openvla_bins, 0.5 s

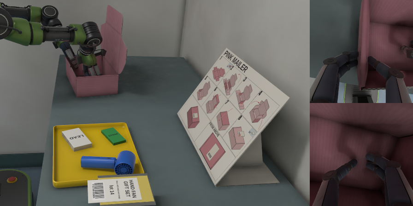R -260 -86 1450, 11 86 49, 64 32 -70, 19, tips 0 -18 146, 12 18 147, -12 18 146. L -360 -175 1557, 36 81 46, 34 35 -87, 18, tips 0 22 144, 12 -14 145, -12 -14 145. Base. Camera 584, 9 -90 -43

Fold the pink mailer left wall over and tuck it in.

126 134 127 125 128 126 38 128 127 128 128 128 128 128 128 128 126 125 128 116 134 125 3 128 124 126 128 133 127 128 134 127 128 128 128
